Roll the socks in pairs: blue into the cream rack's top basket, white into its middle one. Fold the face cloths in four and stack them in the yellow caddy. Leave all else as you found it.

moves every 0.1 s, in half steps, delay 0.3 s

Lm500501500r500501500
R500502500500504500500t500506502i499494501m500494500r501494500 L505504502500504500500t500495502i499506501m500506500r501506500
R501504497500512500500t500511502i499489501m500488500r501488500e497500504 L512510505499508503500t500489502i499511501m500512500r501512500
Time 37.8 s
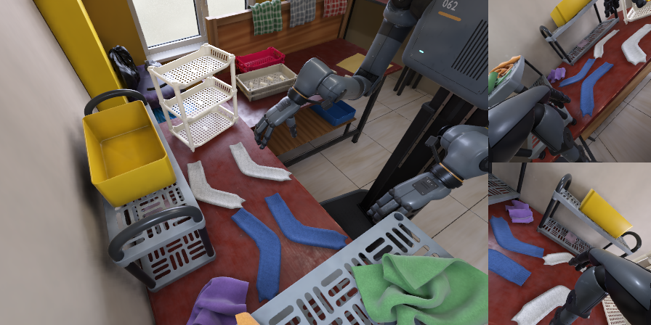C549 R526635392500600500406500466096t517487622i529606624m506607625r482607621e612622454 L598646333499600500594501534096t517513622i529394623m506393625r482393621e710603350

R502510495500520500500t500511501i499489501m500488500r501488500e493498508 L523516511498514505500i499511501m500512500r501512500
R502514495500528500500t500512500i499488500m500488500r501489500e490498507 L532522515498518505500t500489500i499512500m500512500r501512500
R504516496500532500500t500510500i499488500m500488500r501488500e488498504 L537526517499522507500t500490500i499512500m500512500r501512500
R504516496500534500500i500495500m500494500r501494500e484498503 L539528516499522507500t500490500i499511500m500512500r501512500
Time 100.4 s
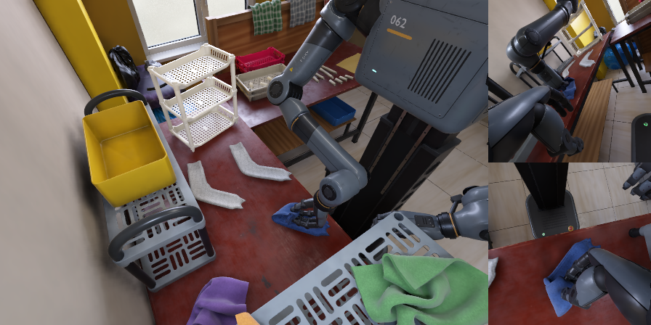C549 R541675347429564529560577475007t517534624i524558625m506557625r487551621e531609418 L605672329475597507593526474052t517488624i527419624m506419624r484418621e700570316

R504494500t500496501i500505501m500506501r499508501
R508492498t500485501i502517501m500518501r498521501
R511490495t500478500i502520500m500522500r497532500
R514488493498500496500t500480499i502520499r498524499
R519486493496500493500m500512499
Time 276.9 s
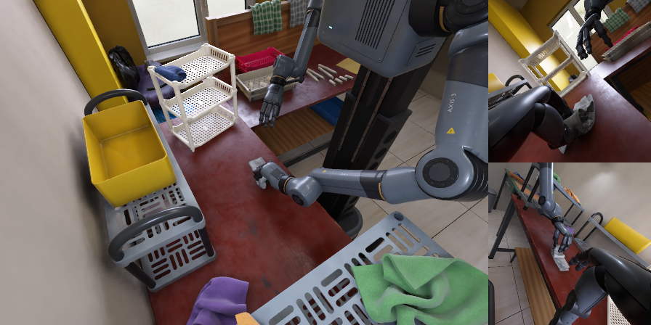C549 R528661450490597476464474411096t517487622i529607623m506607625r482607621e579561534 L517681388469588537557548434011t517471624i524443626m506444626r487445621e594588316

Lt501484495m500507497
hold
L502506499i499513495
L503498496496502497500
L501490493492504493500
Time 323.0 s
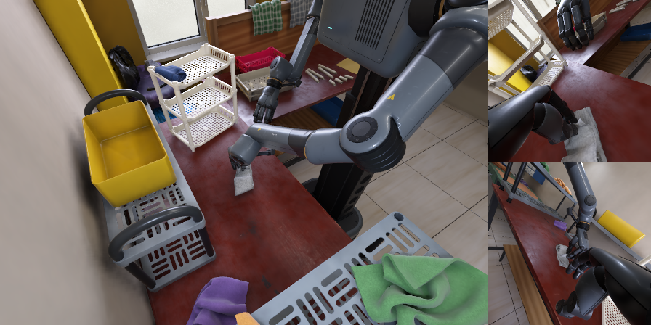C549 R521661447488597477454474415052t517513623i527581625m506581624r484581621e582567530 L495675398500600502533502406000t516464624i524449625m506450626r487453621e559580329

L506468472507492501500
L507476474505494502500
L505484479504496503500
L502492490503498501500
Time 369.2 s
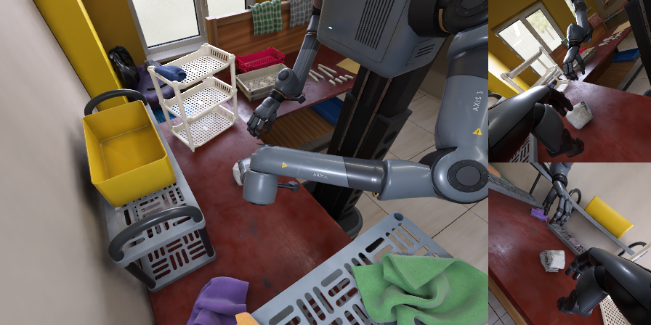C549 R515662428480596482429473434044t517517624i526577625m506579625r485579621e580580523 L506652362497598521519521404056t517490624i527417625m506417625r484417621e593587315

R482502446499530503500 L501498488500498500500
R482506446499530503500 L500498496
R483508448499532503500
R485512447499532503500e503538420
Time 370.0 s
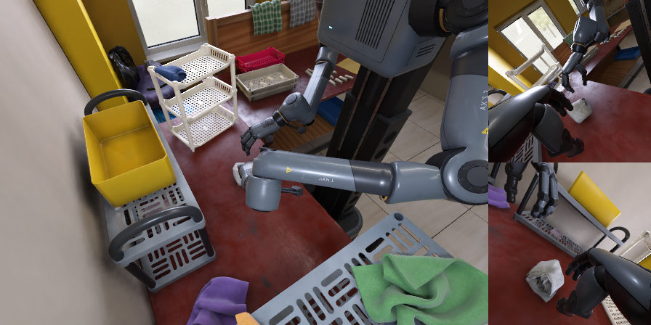C549 R507664405472596492408471473046t517516624i526578625m506578625r485579621e585600494 L506651357496598520522520405056t517490624i527417625m506417625r484417621e595586314

R489542478500512500500e450520471
R493550490500506500500e450514489
R496548500e454510498
R496538502e467506501
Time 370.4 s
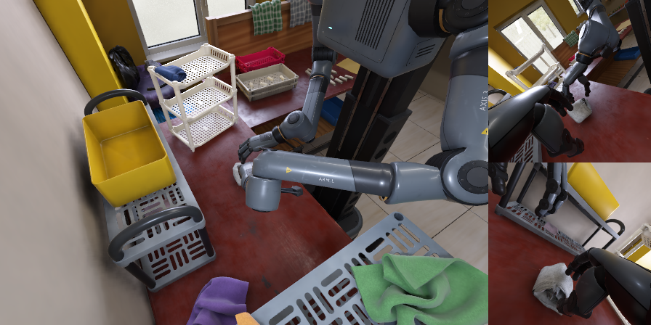C549 R504671397469595497405469490046t517516624i526578625m506578625r485579621e577607481 L506651357496598520522520405056t517490624i527417625m506417625r484417621e595586314

R498526501e478502500
hold
hold
hold
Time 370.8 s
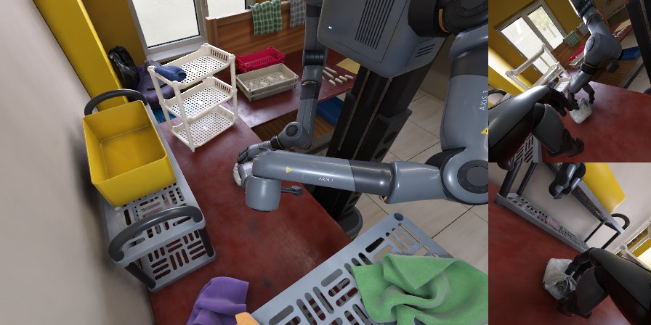C549 R503680396469595498405469492045t516516623i526578625m506578624r485579621e566610479 L506651357496598520522520405056t517490624i527417625m506417625r484417621e595586314

hold
Rm500501500
R501506502499500503500t500504500i500495500m500495500r500495500
R501508502499500507500
R501510502500500509500t501504500i500495500r500495500
R498510501501500506500t501504500i500495500m500495500r501494500
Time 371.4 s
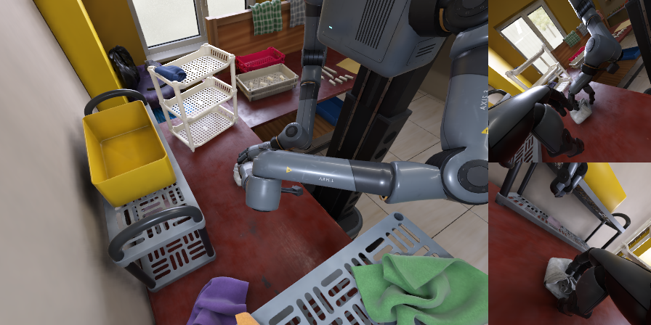C549 R503680396469595497405469492045t517517623i526578625m506578624r485579621e566610479 L506651357496598520522520405056t517490624i527417625m506417625r484417621e595586314

R496510502501500506500t501503500i500495500m500495500r501494500
R496510502499500507500i500495500m500495500r501494500
R497510504499500507500t500502501i499495500m500495500r501494499
R499510503500500509500t500502501i499494500m500495500r501494499
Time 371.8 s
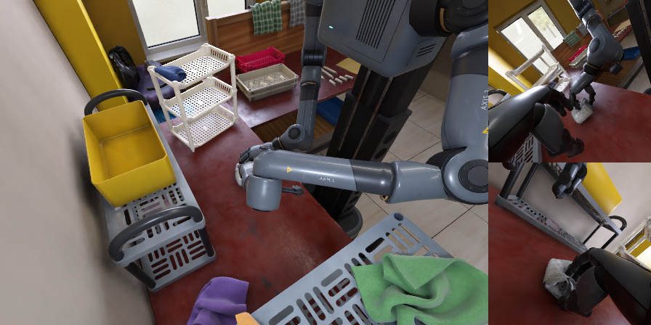C549 R504680396465594497407465492035t516521623i526573625m506573625r485573621e566610479 L507651357496598520522520405056t517490624i527417625m506417625r484417621e595586314

R499510503500500509500t500502501i499494500m500494500r501494500
R499512503500500509500t500503501i499493500m500494500
R497512504501500511500t500503500i499493499m500494499r500495500
R497512504501500515500t500503500i499492499m500493499r500494500
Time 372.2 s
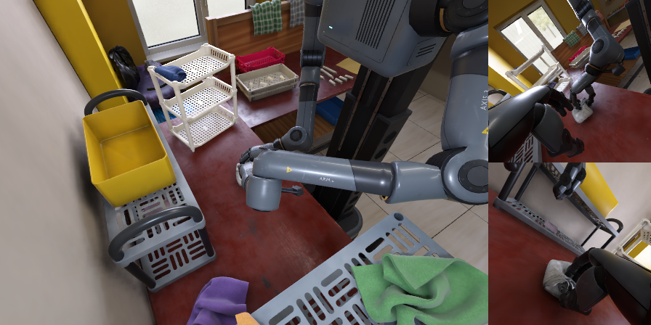C549 R503680396459591496409458493025t517526623i525567625m506568625r486564621e564610479 L507651357496598520522520405056t517490624i527417625m506417625r484417621e595586314

R497514504501500515500t500504500i499492499m500493499
R497512504501500511500r500495500
R495512503t500498500i500497499m500498499
R490512503501500497500t501503499i499493498m500496498r500497500
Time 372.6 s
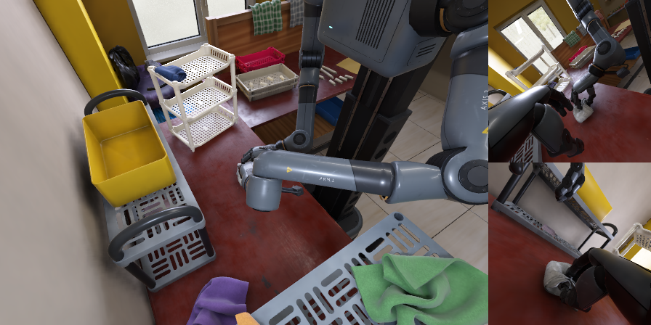C549 R503681396452587496413451493016t517530623i525563625m506564625r486559621e563610478 L506651357496598520522520405056t517490624i527417625m506417625r484417621e595586314

R488512504501500493500t501508498i499490497m500494498
Rt501512497i499488496m500493498
R495510503t501512497
R497510504501500497500
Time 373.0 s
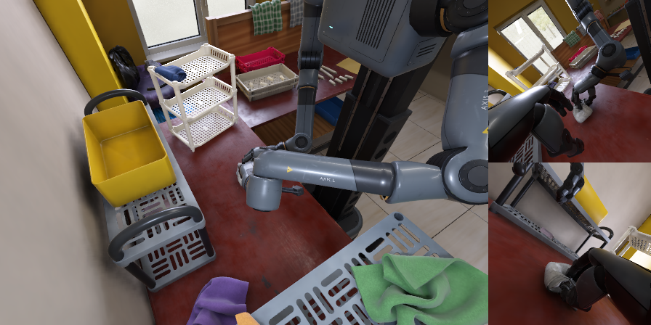C549 R502681396448585495415447493013t517532623i525561626m506563625r487554621e562610477 L507651357496598520522520405056t517490624i527417625m506417625r484417621e595586314

hold
hold
hold
R497506504
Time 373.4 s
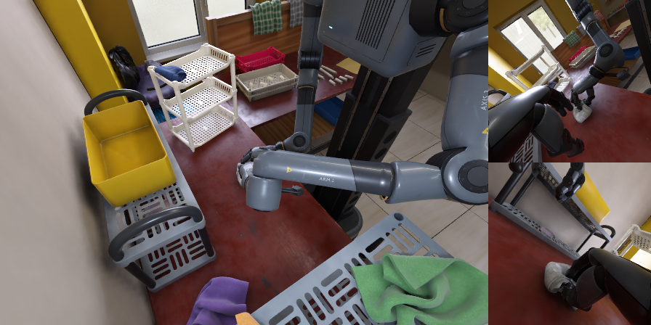C549 R502681396449586495414449493010t516533623i525559625m506561625r487553621e562610477 L507651357496598520522520405056t517490624i527417625m506417625r484417621e595586314

R497502504502502499500
R497496504
R499490503500502500500
R499484503501502502500r500499500
R501482502501502502500
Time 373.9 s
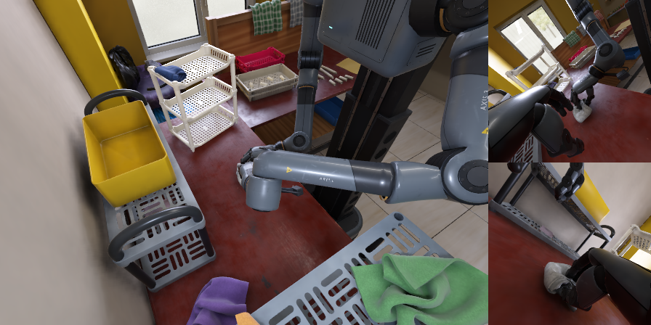C549 R501680396449586496414449494009t516533623i525559625m506560625r487553621e562610477 L506651357496598520522520405056t517490624i527417625m506417625r484417621e595586314

R501482502499502503500
R501482502499502503500
R500484500501502502500
R499488498501502502500
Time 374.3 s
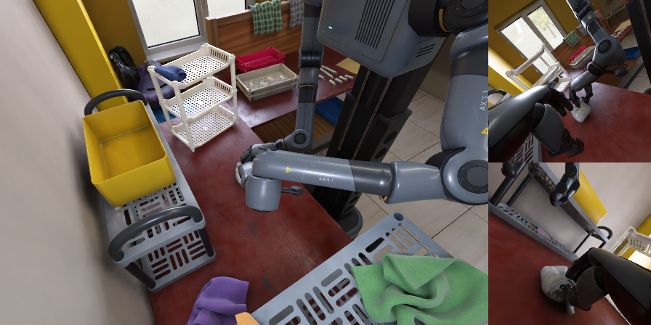C549 R501677396449586497414448495009t516533623i525558625m506559625r487553622e563610478 L506651357496598520522520405056t517490624i527417625m506417625r484417621e595586314

R500494500
hold
hold
hold
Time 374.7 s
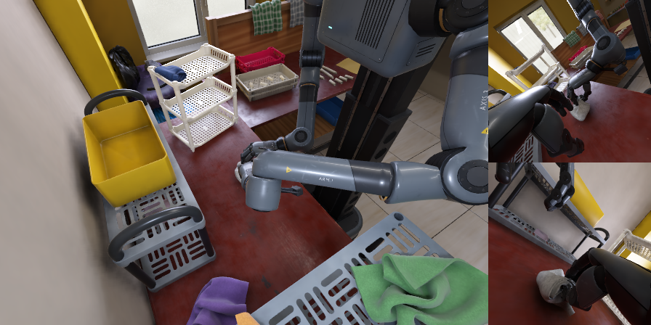C549 R501674396447585498415447496009t516533623i524558625m506559625r487553622e564610479 L506651357496598520522520405056t517490624i527417625m506417625r484417621e595586314

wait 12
R498494501
R499486503499502503500
R498478505500504504500
R496472506500506504500
R494470510500508504500
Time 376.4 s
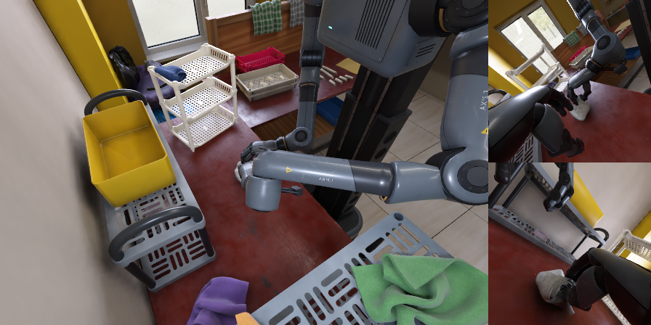C549 R501673397447585498415447496009t516533623i524558625m506559625r487553622e564610479 L506651357496598520522520405056t517490624i527417625m506417625r484417621e595586314

R494472510500508504500
R492474511501508506500
R492474515499510507500
R490476516499512507500
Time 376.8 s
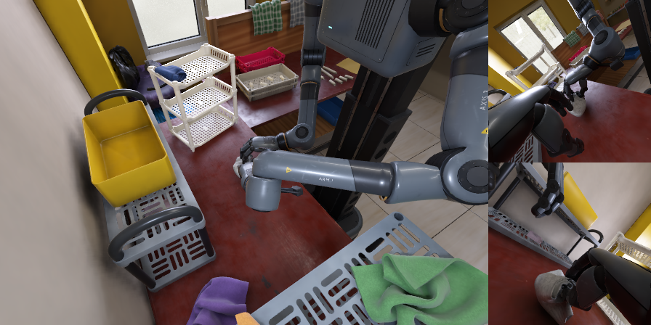C549 R500668398445583500417445499009t516533623i524558625m506559625r487553622e566609480 L506651357496598520522520405056t517490624i527417625m506417625r484417621e595586314

R489478519501512506500
R487480520501510506500
R487482520501510506500
R490486516501510506500
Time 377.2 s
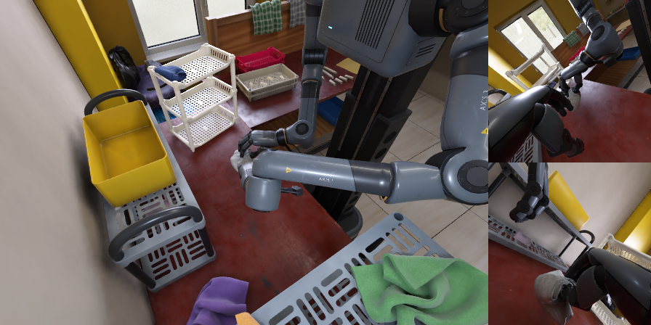C549 R498662402441580504420441506009t516533623i524558625m506559625r487553622e567609481 L506651357496598520522520405056t517490624i527417625m506417625r484417621e595586314

R493490512502508504500
R495496507501504502500
hold
R500500500
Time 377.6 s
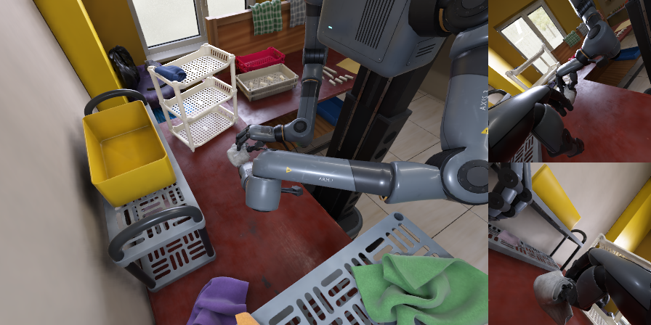C549 R496658406438578509423437512008t516533623i524558625m506559625r487553622e568609481 L506651357496598520522520405056t517490624i527417625m506417625r484417621e595586314

hold
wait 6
R498490505500504504500
R497480513502508508500
R495470521503512510500
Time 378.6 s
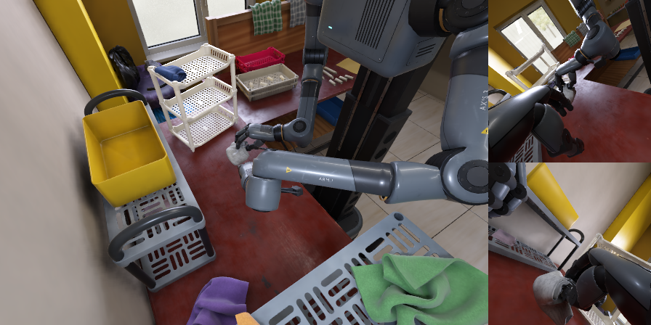C549 R495658406438578510423437512008t516533623i524558625m506559625r487553622e568609481 L506651357496598520522520405056t517490624i527417625m506417625r484417621e595586314

R493462526503514514500
R492460529503514516500
R491460531505514515500
R490462534504516513500
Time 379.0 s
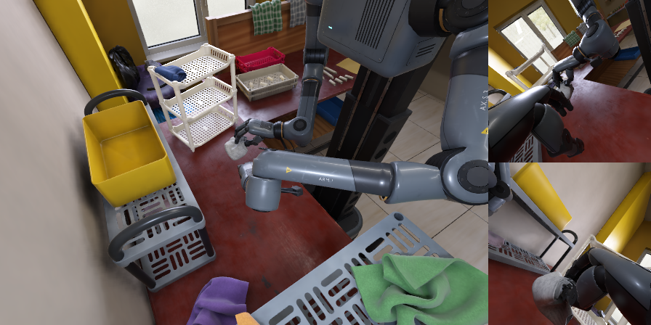C549 R494653410434574515428433517008t515533623i524558625m506559625r487553622e568609481 L506651357496598520522520405056t517490624i527417625m506417625r484417621e595586314

R488464535504516513500
R488466535505514515500
R487468538507514514500
R486470540506514513500
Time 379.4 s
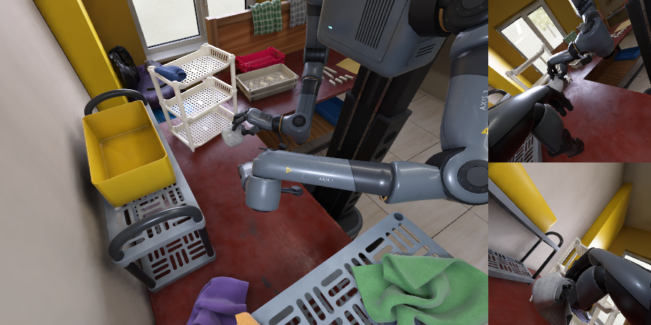C549 R491643418429565526439424522008t515534623i524558625m506559625r487553622e569609482 L506651357496598520522520405056t517490624i527417625m506417625r484417621e595586314

R485472541506514513500
R485474541505512511500
R483476542505512511500
R484476544505512511500t503511497
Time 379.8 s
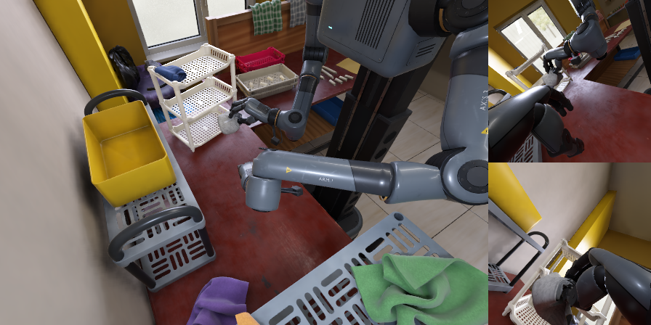C549 R489637426426558535448418524008t515534623i524558625m506559625r487553622e569608484 L506651357496598520522520405056t517490624i527417625m506417625r484417621e595586314

R482478545505512511500
R482482545506510508500
R482484545506510508500i499491497m500496498r500499499
R487488538504508507500
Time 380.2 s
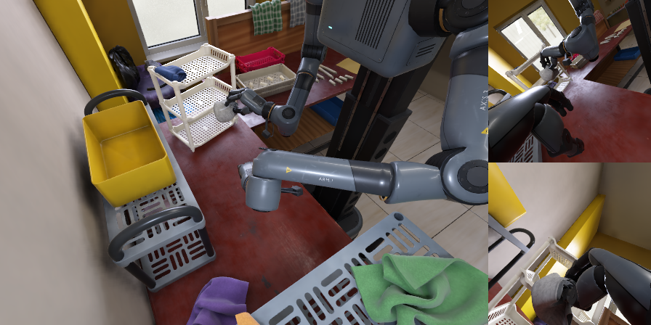C549 R485631436425549544458413525008t515534623i524558625m506559625r487553622e567607488 L506651357496598520522520405056t517490624i527417625m506417625r484417621e595586314

R491492527503504505500
R495496513
R497498504501502502500
R500500500
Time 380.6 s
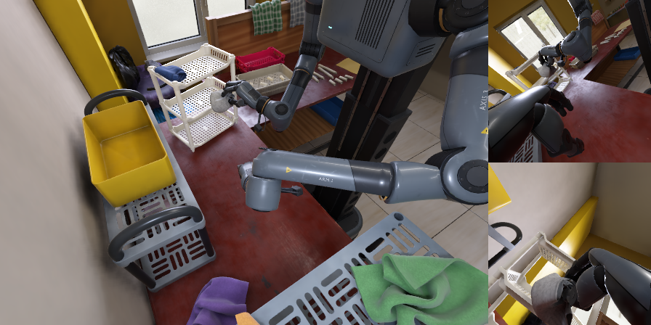C549 R482628444426545550463411525008t515534623i524557625m506559624r487552621e567607491 L506651357496598520522520405056t517490624i527417625m506417625r484417621e595586314

hold
hold
hold
hold
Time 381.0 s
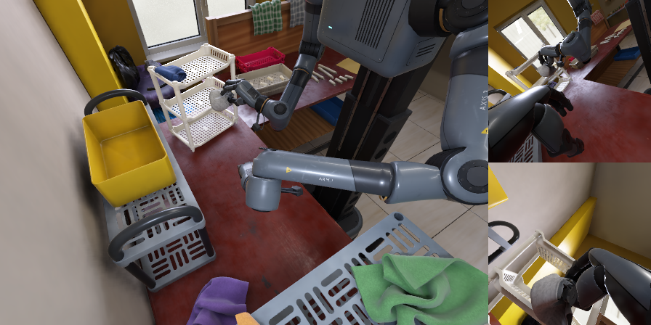C549 R481628445426544551464410525008t515534623i524557625m506559624r487552621e566606491 L506651357496598520522520405056t517490624i527417625m506417625r484417621e595586314

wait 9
R496500504
R489500510501500502500
R485500514
R479500517504500503500
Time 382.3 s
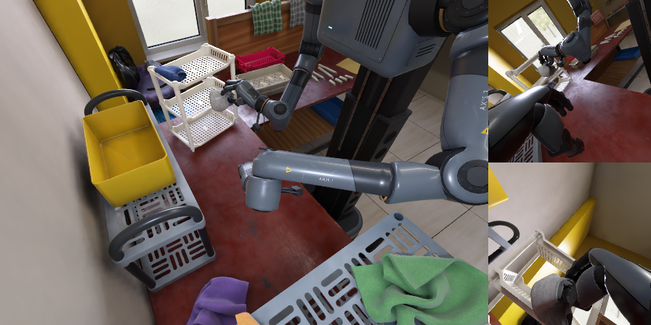C549 R481628445426544551464410525008t515534623i524557625m506559624r487552621e566606492 L506651357496598520522520405056t517490624i527417625m506417625r484417621e595586314

R478500518
R478500518501500502500
R478500518
R478500518501500502500
